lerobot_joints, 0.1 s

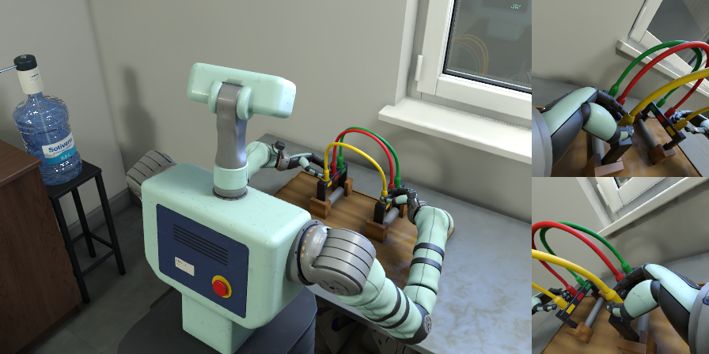R joints 31 23 -6 89 91 -58 50, 582 -104 147, -2 96 -29, 100 -1 -8, 18, tips 14 24 104, 18 55 106, 3 55 105. L joints 32 18 -2 88 88 -66 51, 584 99 148, -4 -95 -31, -100 1 9, 21, tips 13 -23 104, 17 -56 106, 2 -58 105. Torso joints 227. Base. Camera -595 -571 1092, 65 49 -58, 58 -81 -3
{"right_j1.pos": 31.2, "right_j2.pos": 22.6, "right_j3.pos": -6.3, "right_j4.pos": 88.6, "right_j5.pos": 90.8, "right_j6.pos": -58.3, "right_j7.pos": 49.9, "right_grip.pos": 23, "right_thumb_x.pos": 13.8, "right_thumb_y.pos": 24.3, "right_thumb_z.pos": 103.6, "right_index_x.pos": 17.8, "right_index_y.pos": 55.4, "right_index_z.pos": 105.8, "right_middle_x.pos": 3.5, "right_middle_y.pos": 55.2, "right_middle_z.pos": 105.1, "left_j1.pos": 32.3, "left_j2.pos": 18.0, "left_j3.pos": -1.7, "left_j4.pos": 87.8, "left_j5.pos": 88.4, "left_j6.pos": -65.6, "left_j7.pos": 51.2, "left_grip.pos": 26, "left_thumb_x.pos": 13.1, "left_thumb_y.pos": -23.4, "left_thumb_z.pos": 104.0, "left_index_x.pos": 16.7, "left_index_y.pos": -56.4, "left_index_z.pos": 105.8, "left_middle_x.pos": 2.4, "left_middle_y.pos": -57.7, "left_middle_z.pos": 104.6, "t1.pos": 226.8, "forward.pos": 0.0, "left.pos": 0.0, "turn_left.pos": 0.0}

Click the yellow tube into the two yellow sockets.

{"right_j1.pos": 31.2, "right_j2.pos": 22.6, "right_j3.pos": -6.3, "right_j4.pos": 88.6, "right_j5.pos": 90.8, "right_j6.pos": -58.3, "right_j7.pos": 50.0, "right_grip.pos": 33, "right_thumb_x.pos": 12.8, "right_thumb_y.pos": 19.5, "right_thumb_z.pos": 104.6, "right_index_x.pos": 17.5, "right_index_y.pos": 59.0, "right_index_z.pos": 105.9, "right_middle_x.pos": 3.5, "right_middle_y.pos": 58.4, "right_middle_z.pos": 105.6, "left_j1.pos": 32.3, "left_j2.pos": 18.0, "left_j3.pos": -1.7, "left_j4.pos": 87.8, "left_j5.pos": 88.4, "left_j6.pos": -65.6, "left_j7.pos": 51.2, "left_grip.pos": 32, "left_thumb_x.pos": 13.2, "left_thumb_y.pos": -19.9, "left_thumb_z.pos": 104.0, "left_index_x.pos": 17.7, "left_index_y.pos": -58.3, "left_index_z.pos": 105.3, "left_middle_x.pos": 3.4, "left_middle_y.pos": -58.1, "left_middle_z.pos": 105.1, "t1.pos": 226.8, "forward.pos": 0.1, "left.pos": 0.0, "turn_left.pos": 0.0}
